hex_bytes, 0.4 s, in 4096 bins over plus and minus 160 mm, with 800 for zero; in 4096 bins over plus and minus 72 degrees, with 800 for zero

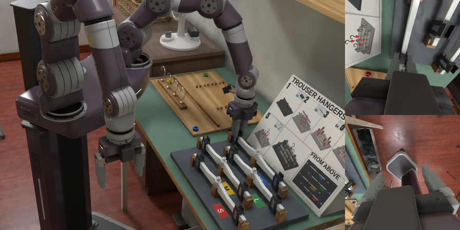R -93 720 839, 0 100 0, -86 0 -52, 94. L 284 848 1253, -1 100 1, -91 0 -41, 18. Base. Camera 931, 3 53 85, 100 -6 0

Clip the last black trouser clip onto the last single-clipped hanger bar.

7FC8067FF8008008000007FE803827800800800FF5800800800
